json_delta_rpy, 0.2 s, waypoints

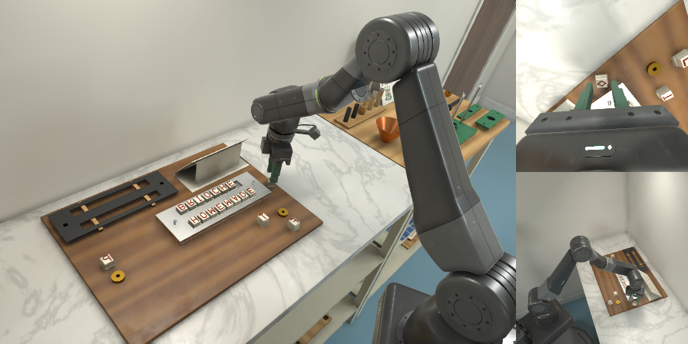R 521 -337 879, 0 1 -100, -48 88 1, 34. Base. Camera 353 530 1588, 18 -76 -63, -93 -34 14

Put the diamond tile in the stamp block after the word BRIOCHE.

{"arm": {"position": {"x": 0.2, "y": -0.3, "z": -19.2}, "rotation": {"roll": -0.2, "pitch": 0.3, "yaw": 0.7}}, "base": {"forward": -0.1, "left": -0.7, "turn_left": 0.0}}
